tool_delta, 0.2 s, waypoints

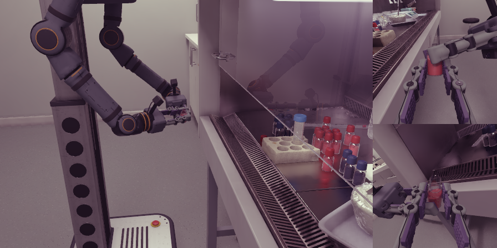R -19 383 1066, 80 7 60, 51 47 -72, 24. L -19 400 1089, 23 12 -97, -97 6 -23, 25. Camera 1249, -1 37 93, 100 2 0

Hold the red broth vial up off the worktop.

R501500499500500500489 L500500500500500500489
